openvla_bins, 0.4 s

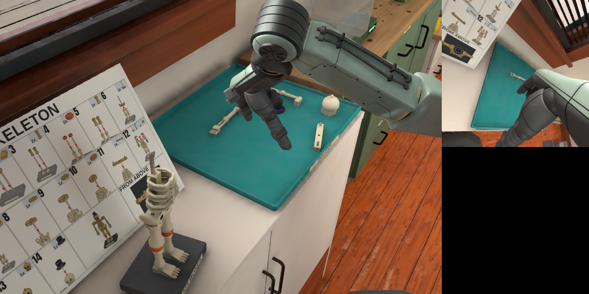R 83 -39 851, 32 73 60, -46 -44 77, 78, tips 20 -10 148, 20 122 150, 8 52 89, -13 48 80. Camera 694, 0 -78 -63

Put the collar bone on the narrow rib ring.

174 119 186 141 181 137 173 128 128 128 128 128 128 128 128 128 128 128 128
